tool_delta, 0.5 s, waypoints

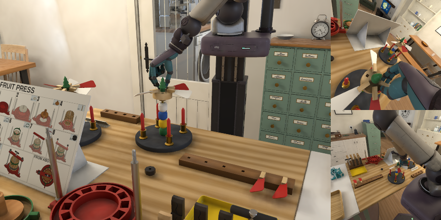R -22 328 1097, 2 100 -8, -100 2 -2, 8, tips 15 34 125, 24 56 125, 6 57 125, -10 43 56, -22 42 51. Base. Camera 537, -1 36 93, 100 3 0

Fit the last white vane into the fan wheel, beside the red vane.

R501499499500500500518t500492500i500512501m500509500r500499504l501497504 B500500500
